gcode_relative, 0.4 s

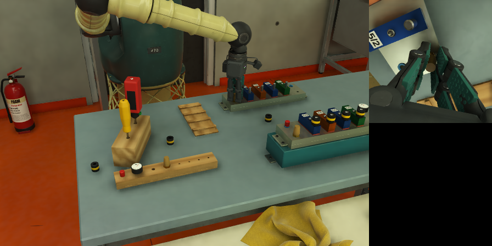R 584 210 56, 0 0 -100, 77 -63 0, 13. Base. Camera 1681 -320 677, -82 25 -52, 30 95 -2

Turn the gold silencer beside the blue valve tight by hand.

G91 G1 X0.0 Y0.0 Z0.0 A0.2 B0.1 C-46.6 S0.4
